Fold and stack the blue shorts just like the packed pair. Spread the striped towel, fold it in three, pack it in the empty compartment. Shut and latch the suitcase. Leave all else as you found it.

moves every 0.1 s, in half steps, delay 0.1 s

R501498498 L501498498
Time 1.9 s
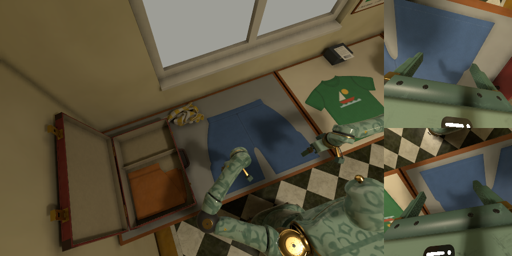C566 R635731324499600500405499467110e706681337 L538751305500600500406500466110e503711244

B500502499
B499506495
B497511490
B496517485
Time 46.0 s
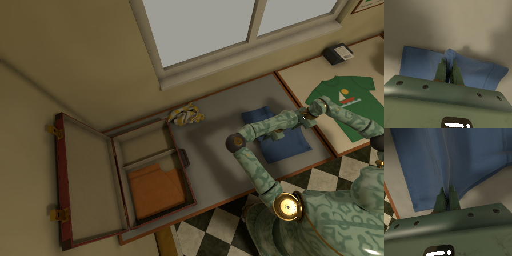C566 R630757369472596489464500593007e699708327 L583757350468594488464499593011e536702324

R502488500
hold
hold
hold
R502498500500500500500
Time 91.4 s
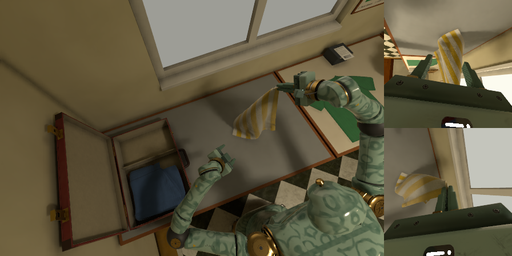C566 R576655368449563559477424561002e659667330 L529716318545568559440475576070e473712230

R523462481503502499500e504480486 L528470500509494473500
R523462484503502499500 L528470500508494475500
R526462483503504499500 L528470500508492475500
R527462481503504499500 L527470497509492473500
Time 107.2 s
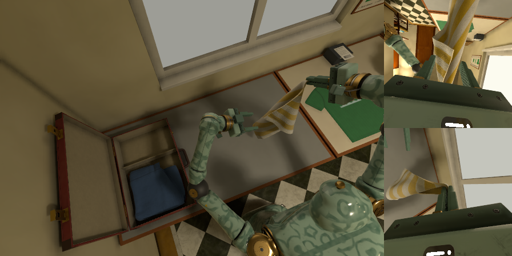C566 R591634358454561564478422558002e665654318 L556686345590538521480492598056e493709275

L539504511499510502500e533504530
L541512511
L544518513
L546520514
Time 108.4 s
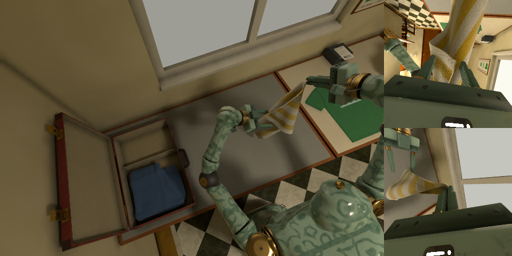C566 R591634358453561564478422558002e665654318 L573693350590540515487492599056e505713286

hold
L507500503500500500460
L510502506500500500460
L509502504500500500460
L504500500500500500483
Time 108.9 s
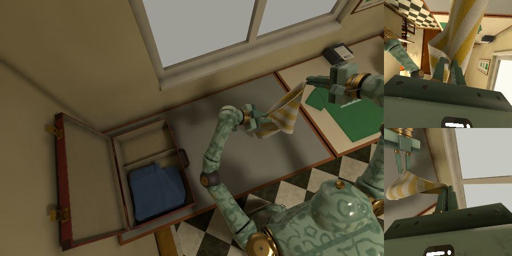C566 R592634358453561564478422558002e665654318 L574694351590540515487492599005e506713287

hold
hold
hold
hold
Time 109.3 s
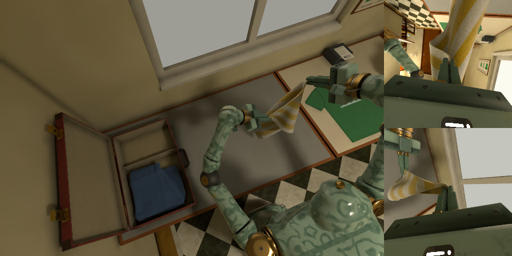C566 R591634358453561564478422558002e665654318 L575694351590540515487492599003e506713287

hold
hold
hold
hold
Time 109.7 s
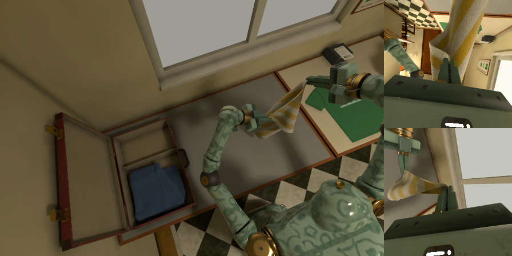C566 R591634358453561564478422558002e665654318 L575694351590540515487492599003e506713287

hold
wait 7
L498498499502500501500
R502498501 L492496499503498503500
R501500503 L484494498504494506500
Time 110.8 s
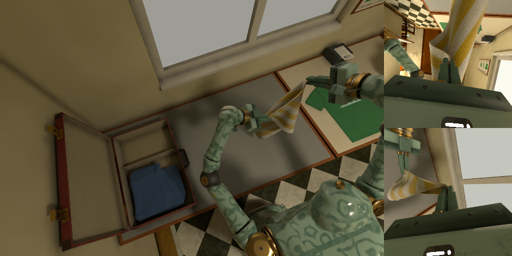C566 R591634358453561564478422558002e665654318 L575694351590540515487492599003e506713287

R502500507 L475492499506492511500
R503502510 L468490500509492514500
R504502512 L463486501511490517500
R503502514 L461484502512488520500
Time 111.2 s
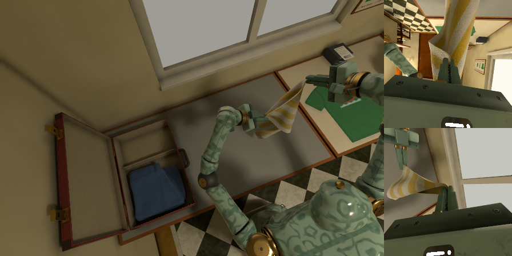C566 R592635360453561564478422558002e665655319 L569693351586545522483486597003e503711285

R502504516 L458480503514486520500
R502504516 L458478503514486520500
R502504516 L459476506512486520500
R502504516 L463476507512486518500
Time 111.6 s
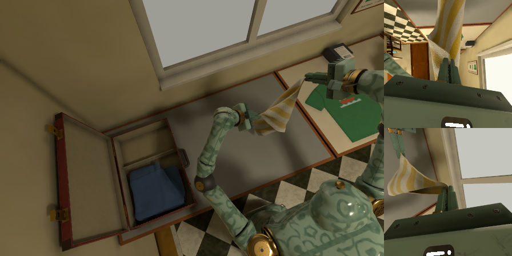C566 R592636364454561564478422558002e665656320 L560689352577555534476475594003e500705281

R502504518503500499500 L465474508512488518500
R501504520 L465472508514488520500
R501504520503502499500 L465468508514486520500
R503504520 L465466508512486520500
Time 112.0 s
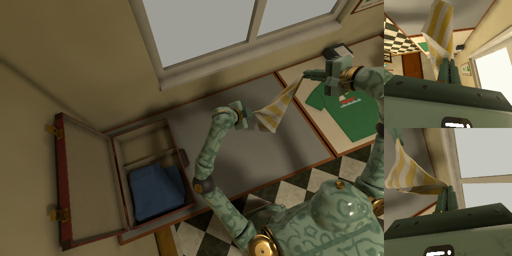C566 R592637368454561565477421557002e664657321 L552684354565561545472463589003e498699279

R503504520504502501500 L465462508512486520500
R502504522504502501500 L467460509514486520500
R500504522504502500500 L470458510514486520500
R498506521504502500500 L470458510512488520500
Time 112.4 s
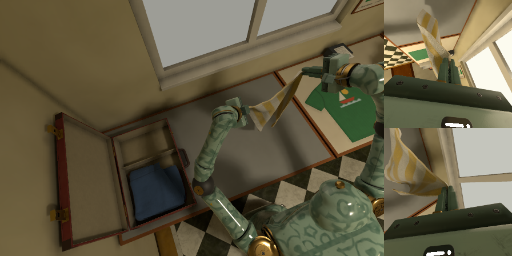C566 R593638373455559567478420556002e664658323 L545676356551565557470451582003e499692277

R498506523504504500500 L472458513512488518500
R497506525 L473460515514486518500
R495504524506502500500 L474462518514486518500
R492504525508504501500 L478460519514488518500
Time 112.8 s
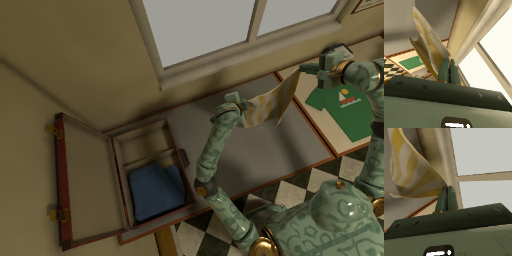C566 R592640378457558569478419555002e663660324 L538668359536565567470440575003e502685277

R492504527508504501500 L479460520516488519500
R491506529510504502500 L479458522517488517500
R489504528512504502500 L479458522517488517500
R490506531512506502500 L480458524517488517500
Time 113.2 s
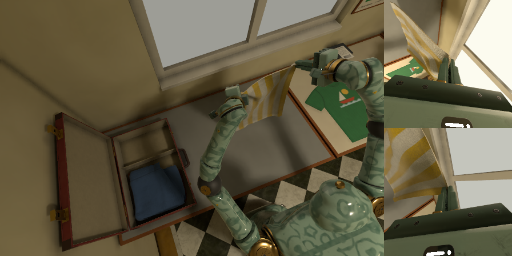C566 R590641384458554573480416551002e661662326 L533660364521562576473429565003e505680277

R488506530511506500500 L481460527519488518500
R488506532511504500500e482516512 L481464527517488517500
R489506534510504502500 L481472527517488517500
R489506534512504502500 L483478528517486517500
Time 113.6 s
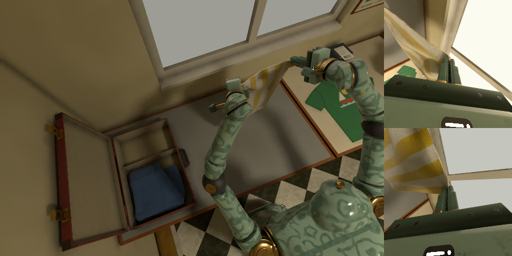C566 R588643391461548578482412545002e659665328 L529652370507554584478419554003e510676278

R488506532512504502500 L485486528517484517500
R488506532512504502500 L485492528516484515500
R487508534514504503500 L486496531514482514500
R486508535514504503500e493508506 L485496533514482514500
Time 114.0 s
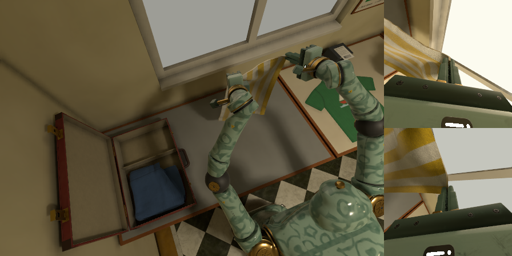C566 R585645399463542583485409539002e656668330 L525649376492545589483411543003e512676280

R488508536513504505500 L487494534514482514500
R487506534513502505500 L488494532515482512500
R487510534511502504500 L488498532513482511500
R488508530509502504500e488504504 L490500531511484511500
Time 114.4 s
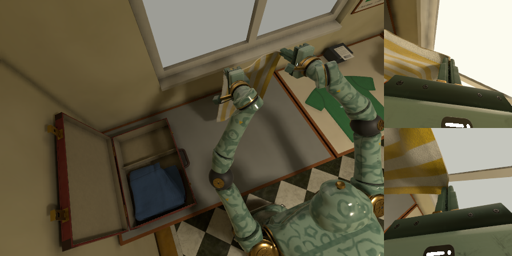C566 R582647407464533587488406530002e654671332 L522648383476535591487406532003e516676283

R491504522508502501500 L494498521509488510500
R497500514508502501500 L498496512508492507500
R498500506 L498498506
R499500502 L499500502502498501500
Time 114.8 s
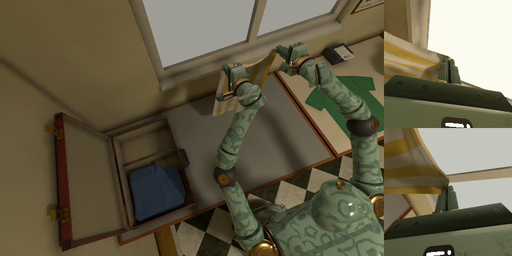C566 R580648412465527590490404525002e652672332 L520648389465527590490404525003e520677285

L501498498
hold
hold
hold
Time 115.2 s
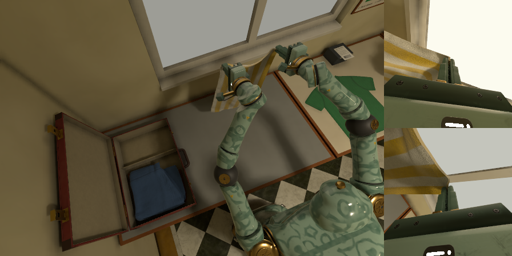C566 R580649413465527590490404525002e652672332 L520648389464526590490404525003e520677285

hold
hold
hold
hold
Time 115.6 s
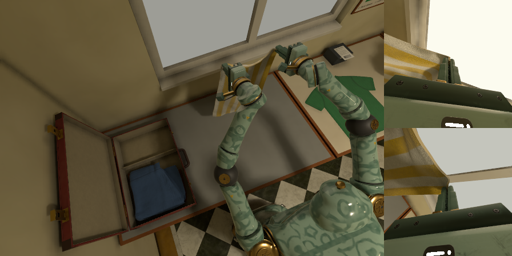C566 R580649413465527590490404525002e652672332 L520648389465526590490404525003e520677285

hold
hold
hold
hold
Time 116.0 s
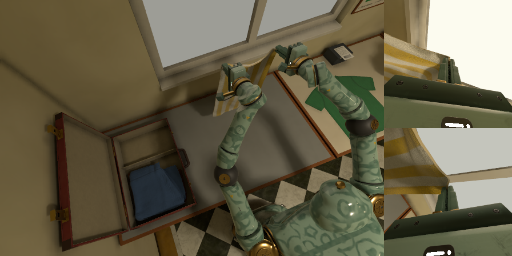C566 R580649413465527590490404525002e652672332 L520648389465526590490404525003e520677285

hold
hold
hold
hold
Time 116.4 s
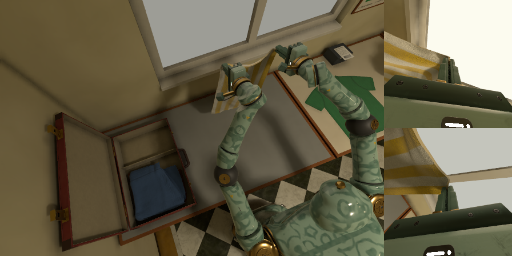C566 R580649413465527590490404525002e652672332 L520648389465526590490404525003e520677285

hold
hold
hold
hold
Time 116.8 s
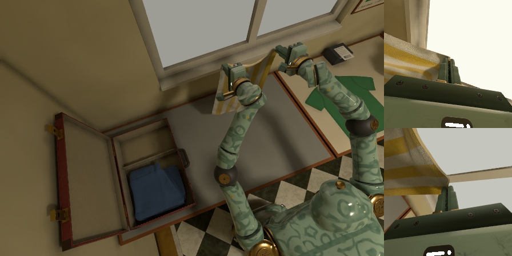C566 R580649413465527590490404525002e652672332 L520648389465526590490404525003e520677285

hold
hold
hold
hold
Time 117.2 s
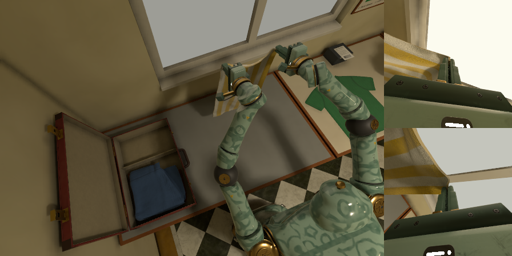C566 R580649413465527590490404525002e652672332 L520648389465526590490404525003e520677285

hold
hold
hold
hold
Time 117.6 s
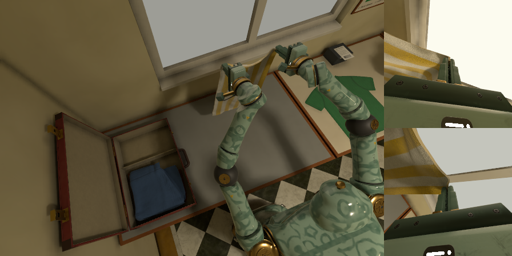C566 R580649413465527590490404525002e652672332 L520648389465526590490404525003e520677285

hold
hold
hold
hold
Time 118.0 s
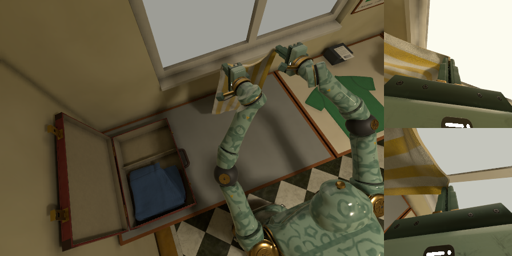C566 R580649413465527590490404525002e652672332 L520648389465526590490404525003e520677285

hold
hold
hold
hold
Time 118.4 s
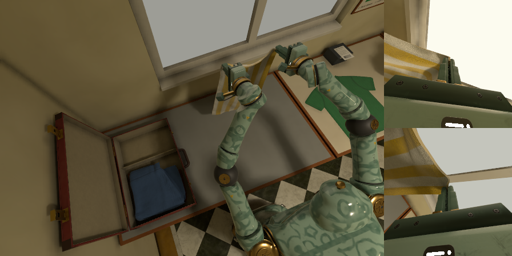C566 R580649413465527590490404525002e652672332 L520648389465526590490404525003e520677285

hold
hold
hold
hold
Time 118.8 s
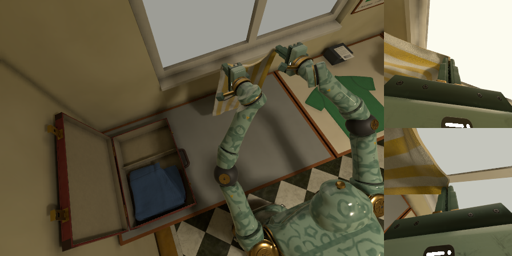C566 R580649413465527590490404525002e652672332 L520648389465526590490404525003e520677285

E500512
E500537
E500566
E500583
E500578
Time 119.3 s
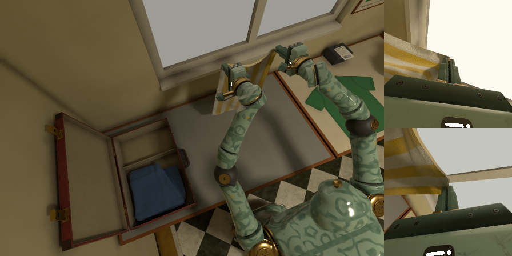C566 R580649413465527590490404525002e652672332 L520648389465526590490404525003e520677285

E500553
hold
hold
hold
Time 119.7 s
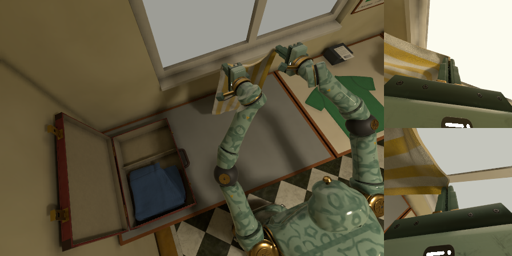C566 R580649413465527590490404525002e652672332 L520648389465526590490404525003e520677285

hold
hold
hold
hold
